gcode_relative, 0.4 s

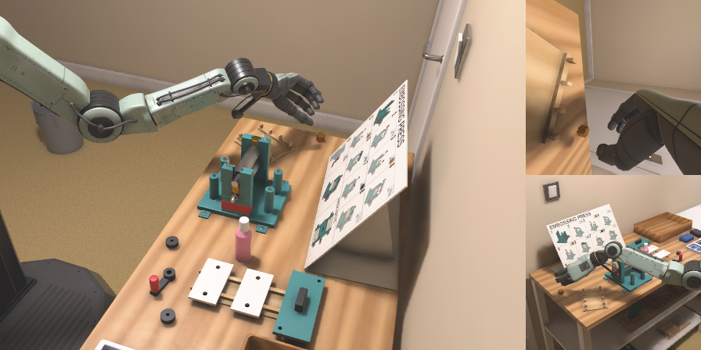R 734 491 96, 80 15 -59, -18 98 0, 36, tips 28 31 149, 27 82 150, 5 88 150, -16 89 145. Camera 938 -666 774, -22 76 -61, 95 31 5

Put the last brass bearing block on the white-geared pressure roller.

G91 G1 X15.9 Y17.8 Z-30.9 A-0.1 B-0.3 C1.4 S35.1
